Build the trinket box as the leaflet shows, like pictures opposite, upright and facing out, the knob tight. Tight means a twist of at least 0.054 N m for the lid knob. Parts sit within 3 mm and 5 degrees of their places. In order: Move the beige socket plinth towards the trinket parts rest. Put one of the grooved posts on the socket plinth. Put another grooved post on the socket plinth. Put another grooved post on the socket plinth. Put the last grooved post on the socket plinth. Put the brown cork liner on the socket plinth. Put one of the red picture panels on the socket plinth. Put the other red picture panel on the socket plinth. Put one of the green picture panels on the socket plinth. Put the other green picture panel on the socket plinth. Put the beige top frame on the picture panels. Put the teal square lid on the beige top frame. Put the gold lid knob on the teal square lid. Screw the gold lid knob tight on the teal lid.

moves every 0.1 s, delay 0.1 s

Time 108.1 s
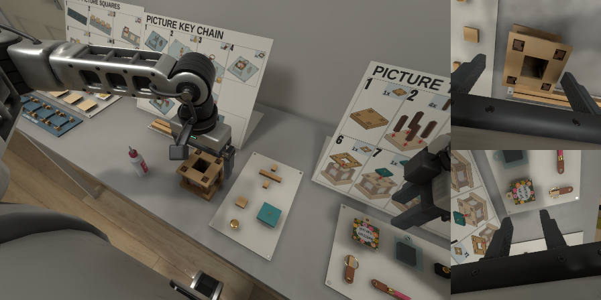C550 R575585285499600500452500413040e623545233 L493597316500600500413500549110e421539323 E525550

L539498475
L541501473500501500500
L541502473
L541503473
L539505474
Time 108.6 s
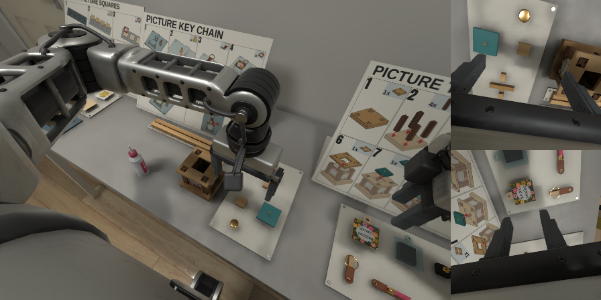C550 R575585285500600500452500413040e623545233 L513597304500600500413500550110e442542329 E525550

L534510478500501500500
L527515483
L515516491
L504514497
L500507500
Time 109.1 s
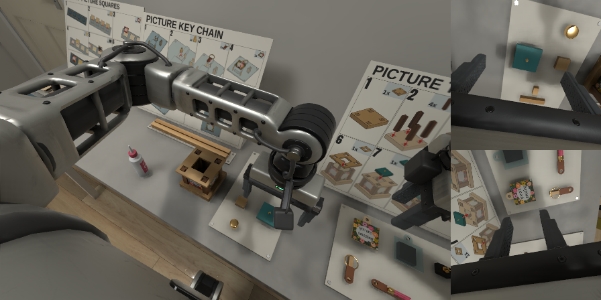C550 R575585285499600500452500413040e623545233 L527604295500600500414500551110e463548328 E525550

hold
L500500500
hold
L500502500500500500460
L499506500500500500460
L499511500500501500466
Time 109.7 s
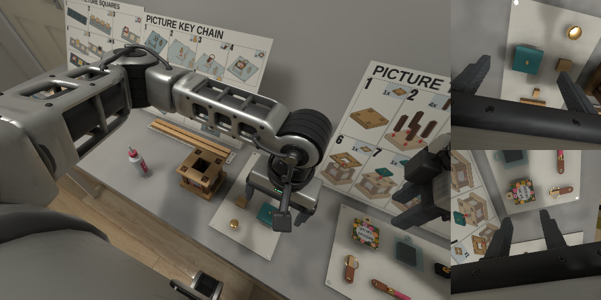C550 R575585285499600500452500413040e623545233 L527606295500600500414500551083e463549328 E525550

L499514500
L499514500
L499512500
L499509500
hold
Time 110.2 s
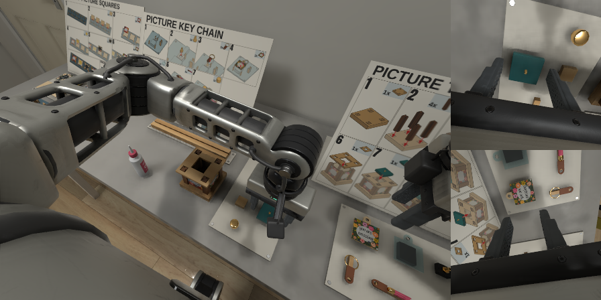C550 R575585285499600500452500413040e623545233 L526613295500600500414500552064e462552327 E525550

L500501501
hold
L500500500
L500500500500500500474
hold
hold
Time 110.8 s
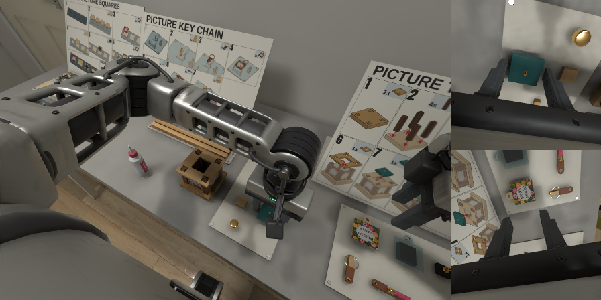C550 R575585285499600500452500413040e623545233 L526613295500600500414500552042e462553327 E525550

hold
L500498500
L500491500500500500494
L498482501e498486504
L489474507e487482506
L478471514499499500500
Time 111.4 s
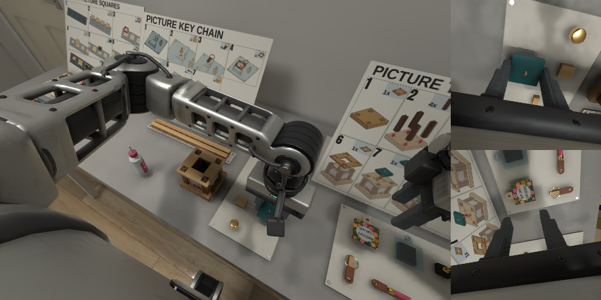C550 R575586285499600500452500413040e623545233 L525608295500600500414500552042e459548328 E525550

L467476522
L460483527
L457488528500499501500
L456491528
L457493528
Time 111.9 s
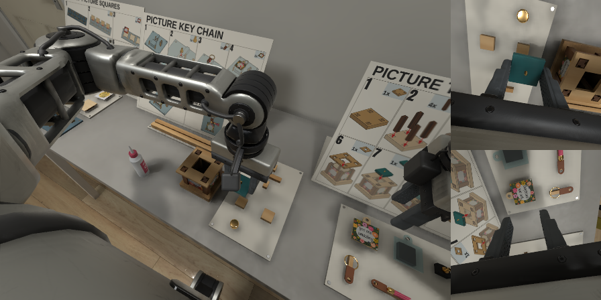C550 R575586285499600500452500413040e623545233 L508598307500600499413501550042e439542328 E525550

L460495526500499500500
L468497521
L477501515
L488506509
L495509504
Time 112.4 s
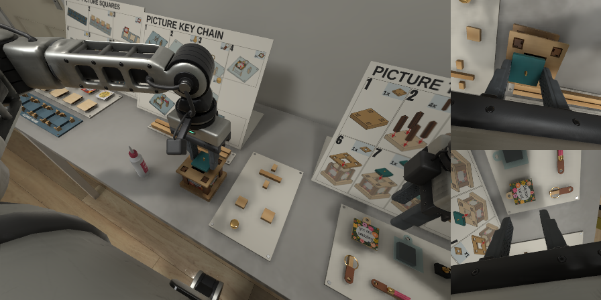C550 R575586285499600500452500413040e623545233 L488596320500600499413501549042e415539320 E525550

L498506501
hold
hold
L501500500
L501502500501500500500
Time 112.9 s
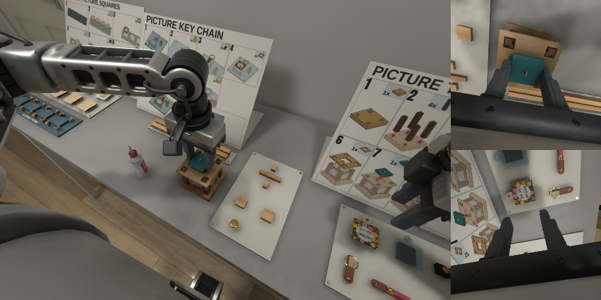C550 R575586285499600500452500413040e623545233 L487598320500600500413500549042e415540320 E525550

L500504501
L500505500
L500505500
L500504500
L500504500
